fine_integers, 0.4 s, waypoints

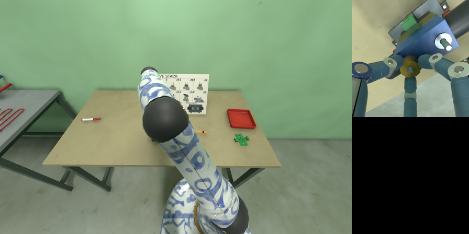R 499 262 204, 1 1 -100, -93 -37 -1, 25, tips 0 -19 147, 17 10 147, -19 11 147. Base. Head 0 48. Camera 19 151 731, 67 0 -74, 0 -100 0
49939,26221,20375,-25957,17541,-29,2531,0,-1927,14730,1726,1045,14699,-1946,1134,14716,0,0,0,15,8388

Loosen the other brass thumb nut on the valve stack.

50004,26158,20362,-25961,17545,-27,773,0,-554,13975,94,50,13725,-37,-51,13686,4,12,0,18,8387
